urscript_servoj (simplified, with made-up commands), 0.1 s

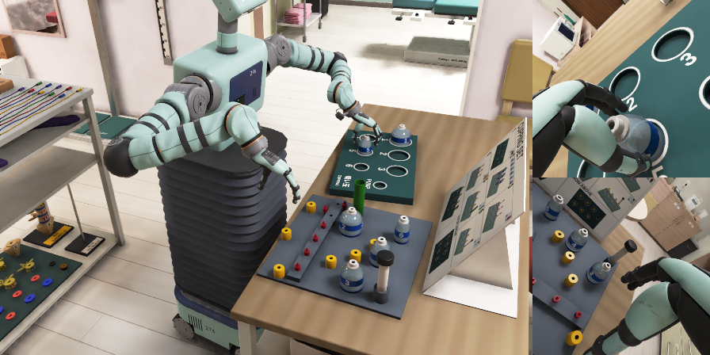R joints 14 86 11 127 100 -92 68, 428 -366 232, 0 0 -100, 100 0 0, 81, tips 13 -10 103, 18 89 104, 3 90 105. L joints 35 66 -43 135 66 -114 129, 416 261 65, 1 -3 -100, -91 -42 0, 56, tips 12 -5 105, 20 -74 106, 5 -73 105. Torso joints 240. Base. Camera 955 -1255 925, -45 72 -53, 86 51 -3
right: servoj([0.2377, 1.5018, 0.1837, 2.2091, 1.7439, -1.6052, 1.1896])
right: rq_move(0)
right: set_thumb([0.013, -0.010, 0.103])
right: set_index([0.018, 0.089, 0.104])
right: set_middle([0.003, 0.090, 0.105])
left: servoj([0.6103, 1.1575, -0.7549, 2.3582, 1.1448, -1.9820, 2.2441])
left: rq_move(79)
left: set_thumb([0.012, -0.005, 0.105])
left: set_index([0.020, -0.074, 0.106])
left: set_middle([0.005, -0.073, 0.105])
set_torso([0.240])
set_base([0.000, 0.000, 0.0000])

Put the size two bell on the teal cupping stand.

left: servoj([0.6756, 1.2089, -0.7037, 2.4004, 1.2999, -2.0374, 2.2646])
left: rq_move(73)
left: set_thumb([0.013, -0.004, 0.105])
left: set_index([0.020, -0.075, 0.106])
left: set_middle([0.005, -0.075, 0.105])
